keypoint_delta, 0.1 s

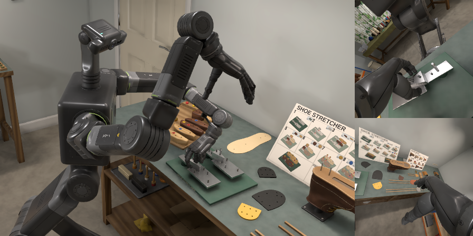R 161 444 969, 0 100 0, 100 0 5, 96, tips 15 -12 123, 21 106 124, 4 106 125, -13 107 122, -28 104 102. L 131 949 1375, -2 100 1, 84 1 54, 45, tips 15 -17 125, 24 -77 126, 6 -77 125, -10 -40 64, -22 -39 58. Base. Camera 1022, 3 47 88, 100 -6 0

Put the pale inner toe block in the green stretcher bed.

R500500500500500500500500500 L500498500504500503497500498t500500500i500500500m500500500r500500501l500500501 B500500500
